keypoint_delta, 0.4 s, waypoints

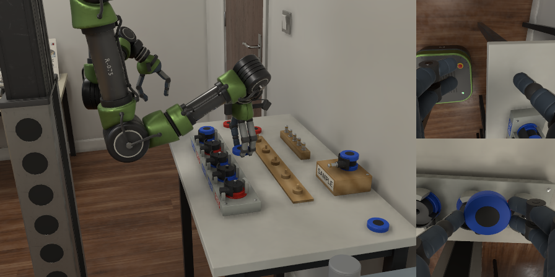R 77 535 1215, 1 100 0, 34 -1 -94, 47, tips 0 -32 146, 12 32 147, -12 33 147. L -215 537 1733, 14 99 2, 98 -14 12, 61, tips 0 40 145, 12 -39 147, -12 -39 146. Base. Camera 1510, -1 39 92, 100 3 0

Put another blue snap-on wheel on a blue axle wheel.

R459504516494500496501501508t500501500i500498500m500498500 L500500500504499500496501499t500500500i500500500m500500500 B500500500
